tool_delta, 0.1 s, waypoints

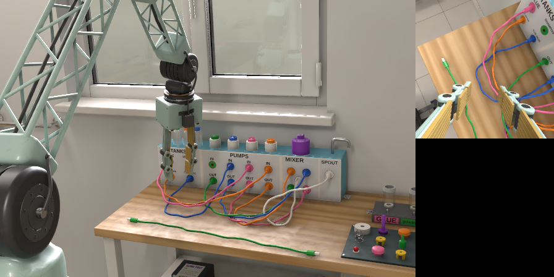R -125 600 1646, -8 98 16, 83 -2 55, 60. Camera 761, -2 29 96, 100 6 0

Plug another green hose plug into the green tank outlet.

R502478504504499490499
